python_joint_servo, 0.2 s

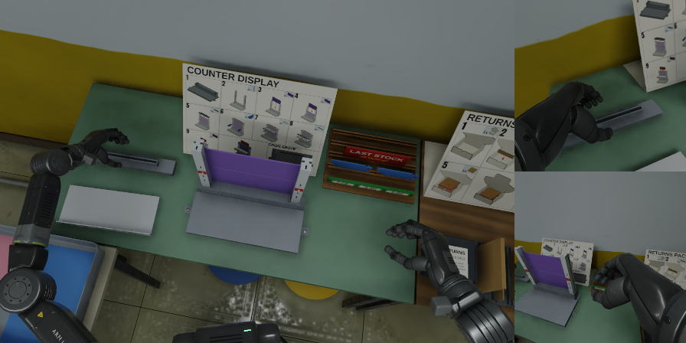R joints 150 93 -72 121 105 -80 61, 394 -330 336, 36 56 -75, 93 -25 25, 18, tips 15 30 124, 21 64 126, 3 64 125, -12 65 122, -28 67 110. L joints 112 50 -95 54 124 -52 -6, 723 341 71, 1 -44 -90, -99 15 -8, 58, tips 15 -10 125, 21 -84 126, 4 -83 125, -12 -84 122, -28 -86 109. Torso joints 111. Base. Camera 224 -32 1163, 37 -2 -93, -2 -100 2
right.servo_j([2.611, 1.620, -1.259, 2.115, 1.841, -1.397, 1.072])
right.gripper.move(0.018)
right.move_thumb(0.015, 0.030, 0.124)
right.move_index(0.021, 0.064, 0.126)
right.move_middle(0.003, 0.064, 0.125)
right.move_ring(-0.012, 0.065, 0.122)
right.move_little(-0.028, 0.067, 0.110)
left.servo_j([1.962, 0.870, -1.663, 0.950, 2.156, -0.908, -0.109])
left.gripper.move(0.058)
left.move_thumb(0.015, -0.010, 0.125)
left.move_index(0.021, -0.084, 0.126)
left.move_middle(0.004, -0.083, 0.125)
left.move_ring(-0.012, -0.084, 0.122)
left.move_little(-0.028, -0.086, 0.109)
torso.move(0.111)
base.move(0.000, 0.000, 0.000)

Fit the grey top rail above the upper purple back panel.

right.servo_j([2.598, 1.662, -1.264, 2.125, 1.850, -1.389, 1.036])
right.gripper.move(0.019)
right.move_middle(0.004, 0.064, 0.125)
left.servo_j([1.962, 0.870, -1.663, 0.952, 2.155, -0.907, -0.107])
left.move_index(0.021, -0.083, 0.125)
left.move_ring(-0.012, -0.083, 0.122)
